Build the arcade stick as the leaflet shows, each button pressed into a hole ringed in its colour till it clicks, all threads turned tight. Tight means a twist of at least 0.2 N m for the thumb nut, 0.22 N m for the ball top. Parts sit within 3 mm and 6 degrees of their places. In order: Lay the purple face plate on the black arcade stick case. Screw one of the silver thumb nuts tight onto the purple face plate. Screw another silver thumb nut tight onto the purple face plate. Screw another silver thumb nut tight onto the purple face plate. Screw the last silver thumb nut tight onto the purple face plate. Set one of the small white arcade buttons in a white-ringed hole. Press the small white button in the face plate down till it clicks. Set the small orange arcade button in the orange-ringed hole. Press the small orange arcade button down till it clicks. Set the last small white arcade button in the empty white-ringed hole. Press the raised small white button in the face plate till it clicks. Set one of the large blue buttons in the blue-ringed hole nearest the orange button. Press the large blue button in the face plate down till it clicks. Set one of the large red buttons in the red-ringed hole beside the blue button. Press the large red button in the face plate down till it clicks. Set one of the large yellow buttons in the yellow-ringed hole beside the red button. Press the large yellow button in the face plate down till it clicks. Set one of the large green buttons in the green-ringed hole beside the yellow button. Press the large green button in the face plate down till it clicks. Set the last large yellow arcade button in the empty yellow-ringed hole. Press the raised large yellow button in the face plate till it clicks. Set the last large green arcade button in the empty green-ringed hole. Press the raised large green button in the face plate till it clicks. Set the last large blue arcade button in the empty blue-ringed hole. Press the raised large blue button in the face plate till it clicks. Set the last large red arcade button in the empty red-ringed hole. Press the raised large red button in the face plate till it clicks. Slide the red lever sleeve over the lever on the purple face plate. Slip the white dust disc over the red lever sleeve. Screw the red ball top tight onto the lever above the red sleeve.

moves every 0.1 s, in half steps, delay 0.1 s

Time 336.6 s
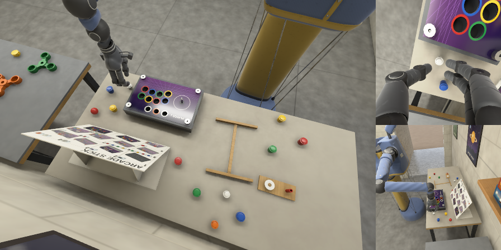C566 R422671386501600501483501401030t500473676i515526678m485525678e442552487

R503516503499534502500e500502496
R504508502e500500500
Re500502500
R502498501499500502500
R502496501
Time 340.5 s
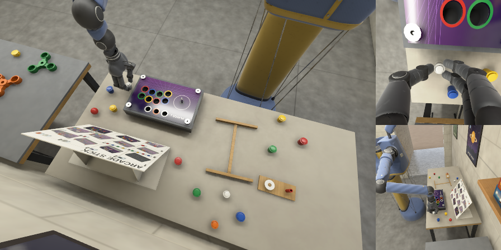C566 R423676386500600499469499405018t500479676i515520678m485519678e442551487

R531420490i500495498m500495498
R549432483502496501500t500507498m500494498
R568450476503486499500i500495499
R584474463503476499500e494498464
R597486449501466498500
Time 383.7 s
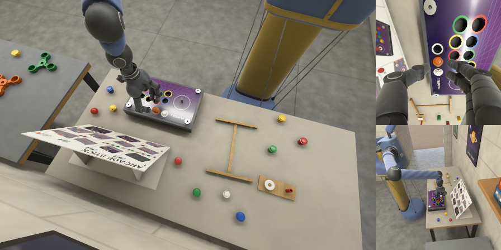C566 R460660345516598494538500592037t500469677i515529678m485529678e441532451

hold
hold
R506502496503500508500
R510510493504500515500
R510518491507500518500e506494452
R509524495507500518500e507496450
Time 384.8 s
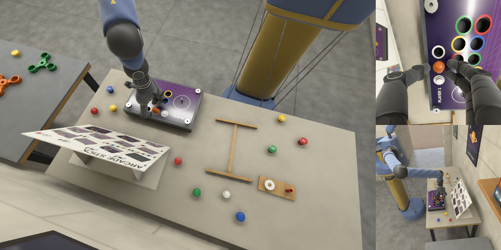C566 R461669343500600500539500592037t500469677i515529678m485529678e442533438

R504504502e498524505
hold
hold
hold
hold
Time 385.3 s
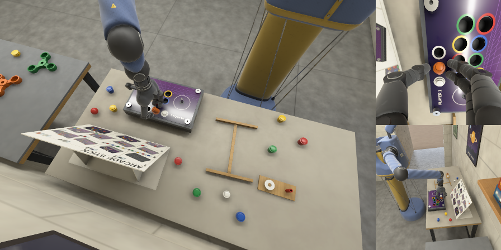C566 R461670343500600500539500592037t500469677i515529678m485529678e442535439

Rt500508500i500492500m500492500
Rt500512500i500489500m500489500
Rt500511500i500489500m500489500
Rt500502499i500499500m500499500
Rt500503498i500497499m500499499
Rt500507497i500495498m500496498
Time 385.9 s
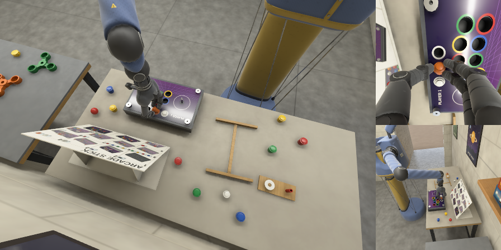C566 R461670343500600500539500592020t500478676i515522678m485521678e442535439

Rt500506498
Rt500506498i500495498m500495498
Ri500494498
Rm500495499
hold
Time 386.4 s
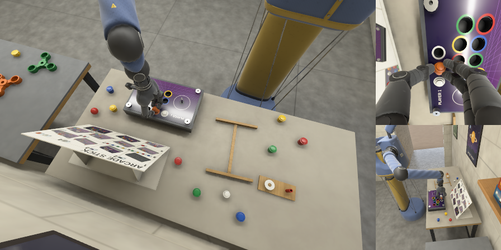C566 R461670344500600500539500592017t500481675i515520677m485519677e442535439

hold
Rt500503499i500497499m500498499
hold
hold
R504494502
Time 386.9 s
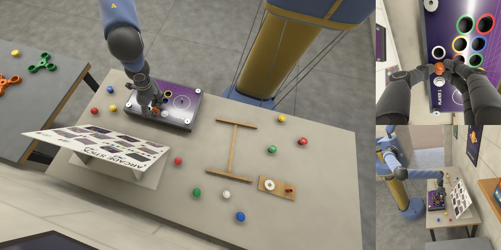C566 R461670343500600500539500592017t500480676i515520678m485520677e442535439

hold
R503492499
R503490499
R504480500
R508474501
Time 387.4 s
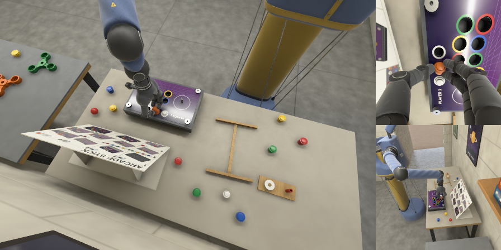C566 R461669343500600500539500592017t500480676i515520678m485520677e442535439

R521472498500496504500
R536478494500490509500
R548486491502482514500
R553490489504476520500
R556492488504470526500e517484427
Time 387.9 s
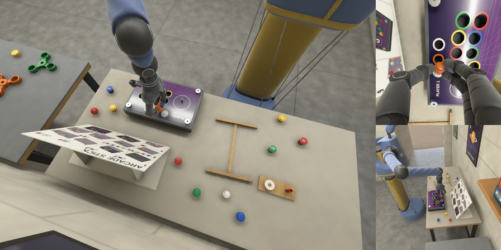C566 R469664342493600500530502595017t500480676i515520678m485519677e443532432

R556494488504464530500e523480418
R555496490506462531500
R552500491505460533500t500504499i500495498m500497499
R548498491505460533500t500505499m500496499
R541506496504464530500i500494498
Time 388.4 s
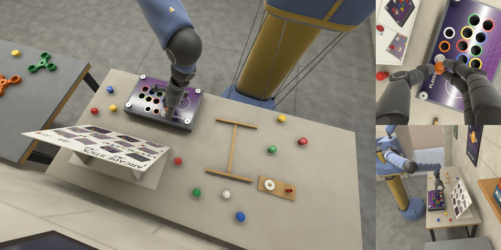C566 R481664339466594497496502600016t500480676i515520677m485519677e451528409

R532508497503468528500e535504421
R522508499505472524500t500503499i500498500m500498500e538492425
R516506498503478519500t500500501i500499501m500500501e534482439
R509506500501486512500t500499501m500502501e524486460
R505502502i500498500m500501501e513494482
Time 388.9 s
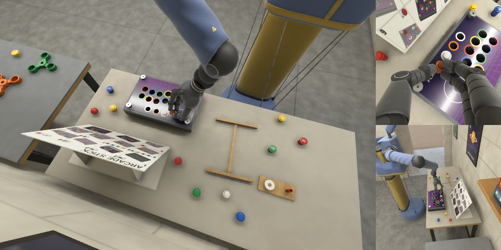C566 R487666337450586489473496596010t500484675i515518677m485516677e459526393

R503500503t500501500m500499501
Rm500499500
R502498501t500502500
Ri500498500m500499500
Rm500499500
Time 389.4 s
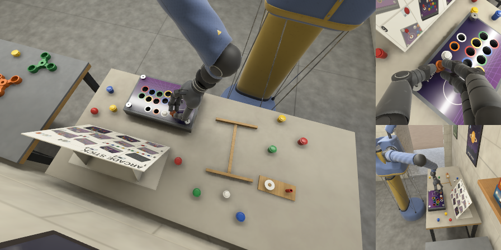C566 R487667338448585488470495595009t500484676i515517678m485516677e461525390

hold
hold
R504498502501498503500m500499500
R504498502502496505500
R506498501503494508500
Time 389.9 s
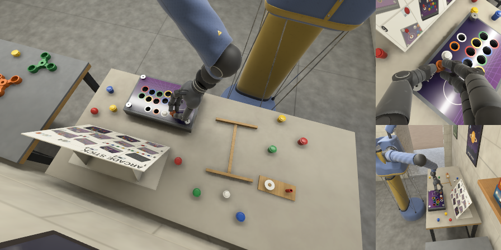C566 R487667338447584488469494595009t500484676i515517678m485515677e462525389

R506498501505492509500m500501500
R506500501506490511500i500499500e522498466
R508500501505488513500t500500501e535490452
R508500501505486513500e544482445
R508500501505486513500e543490449
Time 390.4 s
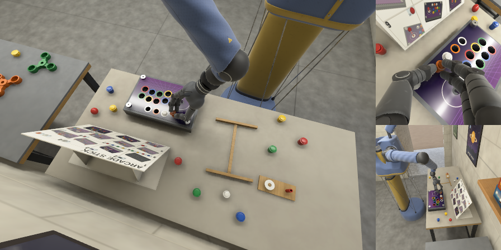C566 R488667338441580487462487592009t500484677i515517678m485515677e470523377

R508500501505488513500i500498500e542494451
R507500503505490513500t500501499e541498453
R505498502504492511500e538494460
R504498502503494508500e528492471
R504498502
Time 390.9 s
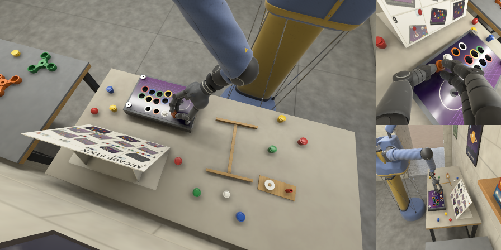C566 R489668338434574484455479587009t500484677i515517679m485515677e481520365

hold
hold
hold
R504496500t500499500i500500499m500501500
Rt500493501i500505500m500506501
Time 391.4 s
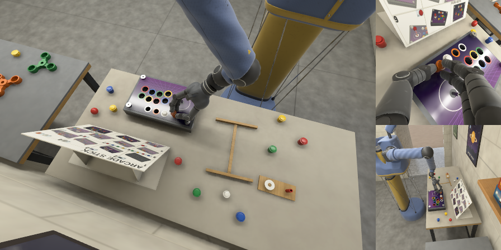C566 R489668338434573484455478586009t500484676i515517679m485515677e482520365

R505494498t500487500i500511500m500512501
R504492500t500487500i500512500m500512500
R504492500
Rm500504500
R502494501
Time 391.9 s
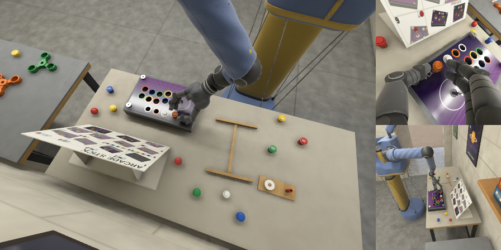C566 R490667337434573484455478586036t500470677i515529678m485528678e482519364

hold
R504496502
hold
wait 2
R502492501500500496500
R502488501501502492500
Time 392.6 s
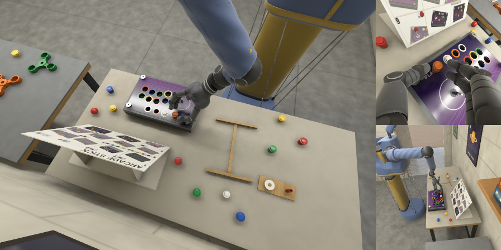C566 R490667337434573484455478586037t500469677i515529678m485529678e481519366

R498486499501504487500
R498486499502506481500
R496486498503510473500e431474592
R496488498505512465500e426476607
R495492496505514459500
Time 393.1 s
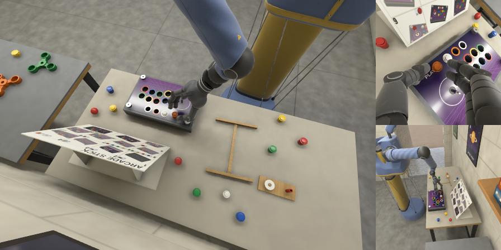C566 R489664337446584489457484589037t500469677i515529678m485529678e468512383

R495494496504514456500
R494498495504514456500e420540631
R494502495504512458500e422574630
R492508499503512460500e439578611
R492508499503512464500e456572590
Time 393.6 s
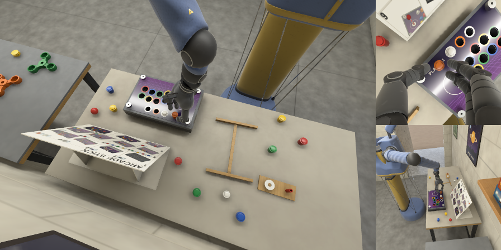C566 R488665336480598497464495593037t500469677i515529678m485529678e450522412

R496508498502510470500e471564566
R496508500502508477500e482546545
R499510502
R502506501500502496500
hold
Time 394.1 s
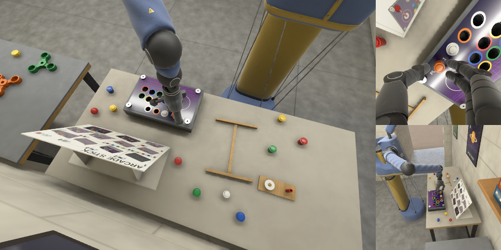C566 R486668336499600500469500595037t500469677i515529678m485529678e446531422

hold
hold
R502498501t500509500i500491500m500492500
R500500500t500512500i500488500m500488500
Rt500505500i500496500m500496500
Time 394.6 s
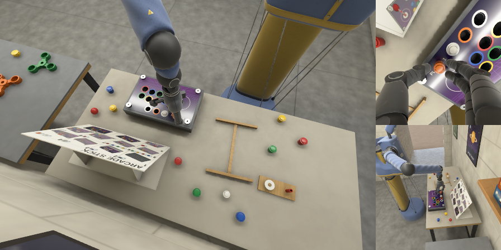C566 R486668335499600500470500595024t500476677i515523678m485523678e446531422

Rt500504499i500497499m500496499
Rt500506497i500495498m500495498
Rt500505498i500495499m500496499
Rt500503499
Rt500503499
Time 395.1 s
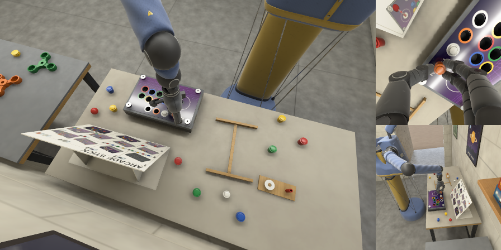C566 R486668335499600500470500595018t500479676i515521678m485519678e446532422

Rt500504499i500496499m500497499
Rt500505499
hold
Ri500495498m500496499
hold
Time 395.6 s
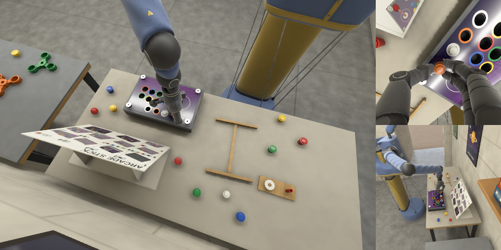C566 R486668335499600500470500595017t500480676i515520678m485519678e446532422

Rt500505498
Rt500506498
hold
Ri500495499m500496499
hold
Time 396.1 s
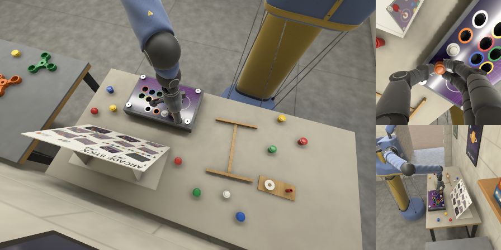C566 R486668335499600500470500595017t500480676i515520678m485519678e446532422

R502496501
R502488501500508500500t500506498m500495499
R500478500500516500500t500507498
R489466504500524500500
R475460511500530500500i500495498m500494498
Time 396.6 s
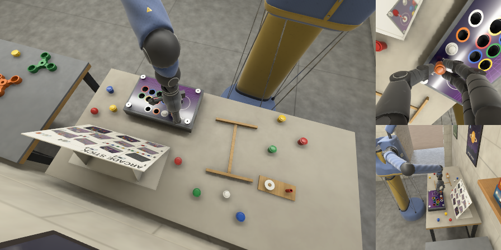C566 R485665335500600500480500598016t500480676i515519678m485519678e446531424

R452466518500538500500
R434478525500542500500
R427494526500542500500e489504550
R430504524500540500500
R446512518502538501500
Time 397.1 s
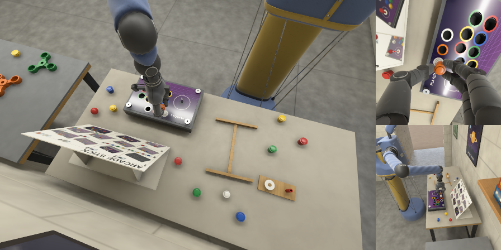C566 R469661341500600500515500599016t500480676i515519677m485518678e443530437

R463518514501536503500
R484520506499528502500
R496518505499520502500
R501510503499512502500
R502504501
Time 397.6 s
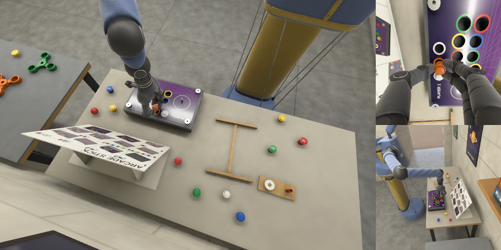C566 R463666343500600500538500593016t500480676i515519677m485518678e442534439

hold
hold
R504498502
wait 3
R502498501
R503500499
R505502498
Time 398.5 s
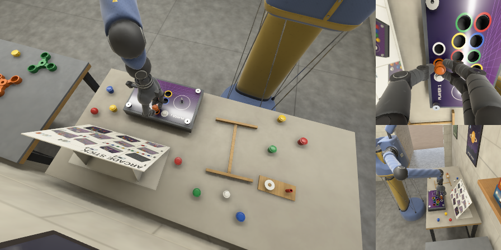C566 R463667343500600500538500592016t500480676i515519677m485518678e442534439

R504504500
R504504502
R502506501
R502506501
R502506501
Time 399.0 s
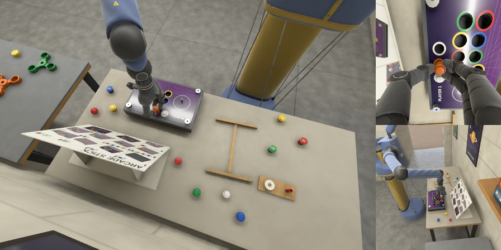C566 R463669342500600500538500592016t500480676i515519677m485518678e442535438

R504502502
R504500502
hold
hold
Rt500505498i500497499m500496498
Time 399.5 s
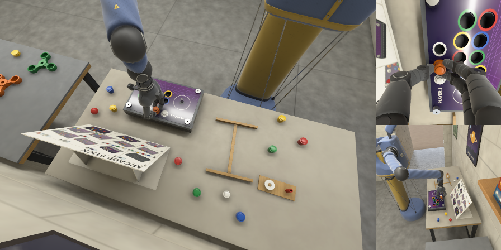C566 R463670342500600500538501592015t500480676i515519677m485518678e442536438

Rt500502500i500499500m500499500
Rt500499500i500501500m500501500
Rt500498500i500502500m500502500
Rt500497500i500503500m500503500
Rt500497500i500504500m500504500
Rt500497500
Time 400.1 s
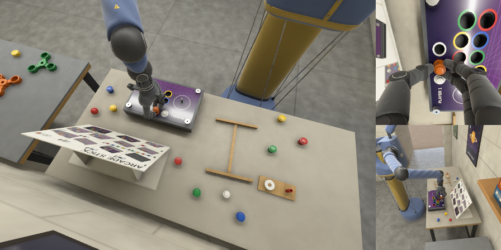C566 R463670343500600500538500592021t500477677i515521678m485521678e442536438

hold
Rm500501500
R502492501t500499500m500501500
R504486502
R507480510503500499500
